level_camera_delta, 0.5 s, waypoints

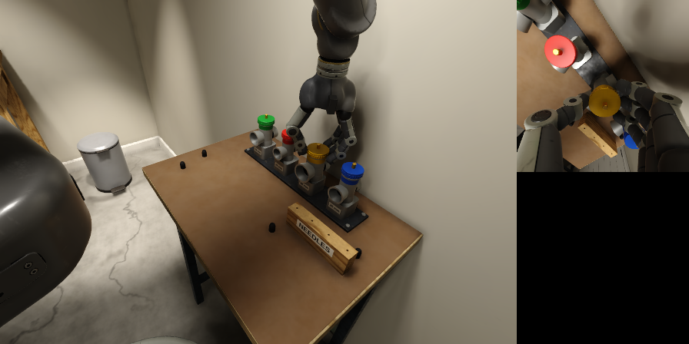R 150 324 522, 2 100 4, 100 -2 -6, 48, tips 0 -34 176, 30 29 178, 0 37 179, -30 30 178. Camera 458, 2 61 79, 100 -3 0

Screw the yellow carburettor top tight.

R501500503500634500485t500504499i500500500m500493499r500500500
